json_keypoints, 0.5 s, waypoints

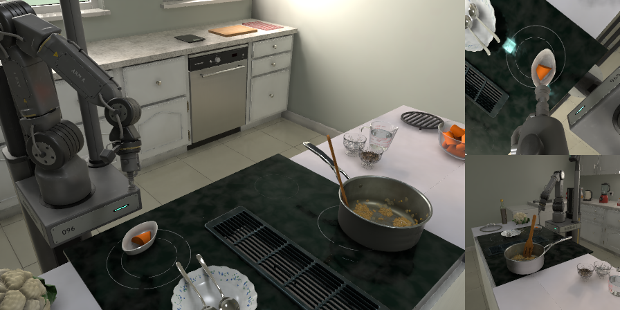R 358 75 155, 32 -17 -93, -64 -77 -8, 40. Base. Camera 1119 -264 713, -65 58 -49, 66 75 2
{"arm": {"points": [319.8, 95.2, 267.5, 377.0, 98.1, 157.8, 338.8, 52.1, 153.0]}, "base": [0.0, 0.0, 0.000]}

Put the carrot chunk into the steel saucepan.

{"arm": {"points": [339.0, 94.5, 176.0, 391.5, 104.9, 64.4, 354.3, 58.1, 58.7]}}
